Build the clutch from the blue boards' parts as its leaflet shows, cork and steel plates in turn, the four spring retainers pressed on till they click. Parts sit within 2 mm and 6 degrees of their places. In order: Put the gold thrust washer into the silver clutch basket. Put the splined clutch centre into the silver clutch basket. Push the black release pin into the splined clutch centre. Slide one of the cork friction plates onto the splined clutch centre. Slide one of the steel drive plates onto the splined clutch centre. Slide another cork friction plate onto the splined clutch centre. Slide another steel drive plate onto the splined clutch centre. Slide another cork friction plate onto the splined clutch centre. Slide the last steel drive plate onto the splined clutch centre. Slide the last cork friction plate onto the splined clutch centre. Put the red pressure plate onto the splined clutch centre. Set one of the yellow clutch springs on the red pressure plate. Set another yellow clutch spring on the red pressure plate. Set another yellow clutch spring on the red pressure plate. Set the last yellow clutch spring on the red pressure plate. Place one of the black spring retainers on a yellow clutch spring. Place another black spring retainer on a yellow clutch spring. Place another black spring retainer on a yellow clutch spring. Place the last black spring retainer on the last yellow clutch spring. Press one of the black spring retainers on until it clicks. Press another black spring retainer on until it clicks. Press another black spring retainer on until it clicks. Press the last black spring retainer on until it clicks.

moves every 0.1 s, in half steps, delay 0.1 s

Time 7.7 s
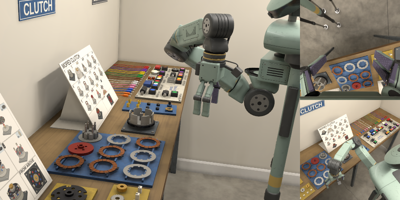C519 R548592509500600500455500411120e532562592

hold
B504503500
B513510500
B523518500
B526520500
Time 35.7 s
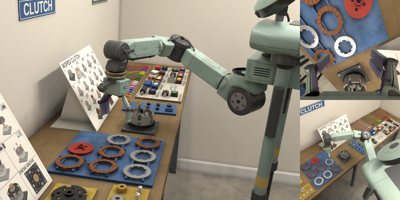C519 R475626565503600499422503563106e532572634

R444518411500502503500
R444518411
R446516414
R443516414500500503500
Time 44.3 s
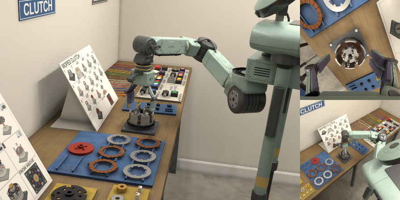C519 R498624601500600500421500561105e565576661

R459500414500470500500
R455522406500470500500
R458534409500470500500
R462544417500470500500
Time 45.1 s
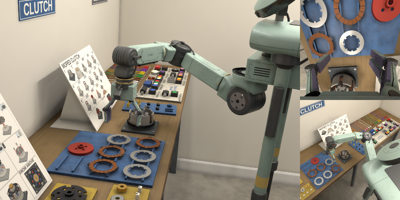C519 R482632567501600500403501523105e534579640

R492522485
R497512497
hold
hold
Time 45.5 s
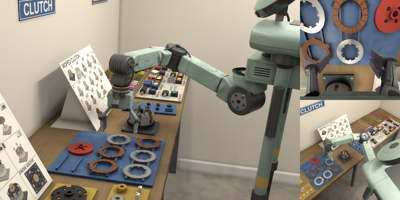C519 R480637563500600500402500518105e531581637

R500500500500498500500
hold
hold
R500510500500500500488
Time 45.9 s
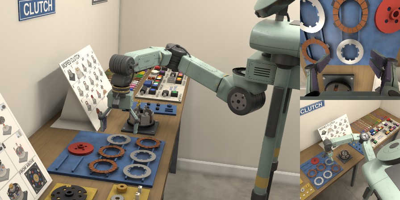C519 R480637563500600500401500517105e531582637

R500520500
R500528500
R501530502
R501526502
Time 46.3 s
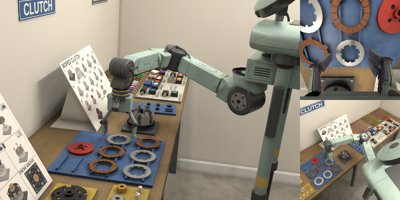C519 R480641563500600500401500517093e530583637

R500518500
R500508500
R500502500
hold
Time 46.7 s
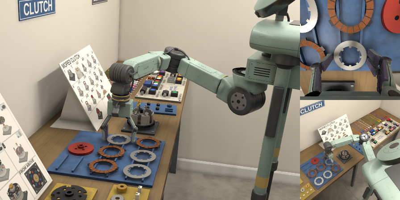C519 R480645563500600500401500517093e530585638

hold
R500500500500500500492
hold
hold
hold
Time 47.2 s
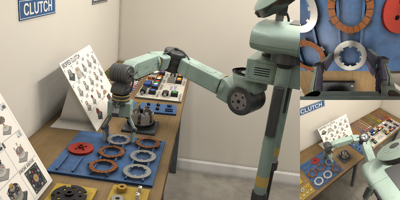C519 R480645563500600500401500517087e530585638

R500500500500500500497
hold
R500500500500500500496
R500500500500500500508
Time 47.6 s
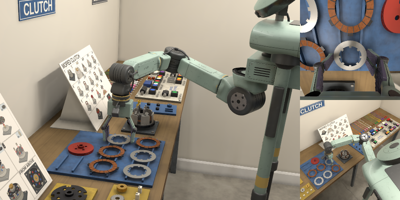C519 R480645563500600500401500517086e530585638

hold
hold
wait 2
R500486500
R503468503
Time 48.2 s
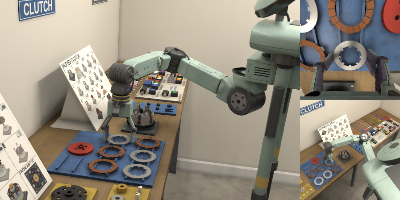C519 R480645563500600500401500517086e530585638

R509450516
R516438534
R525436556499502498500
R532438570
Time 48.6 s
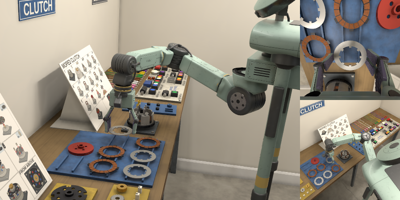C519 R481637565500600500401500517086e534581640

R537444576502502499500
R539450581502502499500
R540466585
R544480589502502499500e573510550
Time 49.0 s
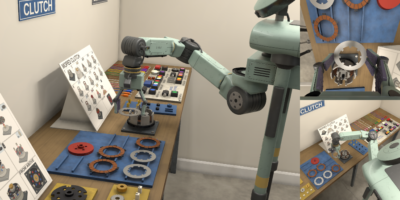C519 R490622583500600500402500519086e548576651

R542494588
R539508581502502499500
R525530553
R510546523500502500500
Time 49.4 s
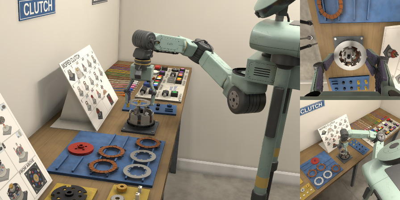C519 R499621601500600500402500520086e563579661

R501542504
R500528500
R502512499
hold
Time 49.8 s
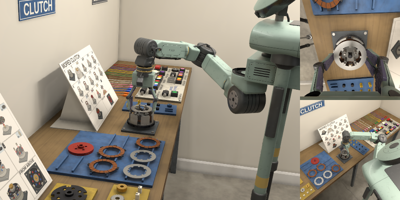C519 R500629604500600500402500521086e566584664

hold
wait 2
R500504500
R500508500
hold
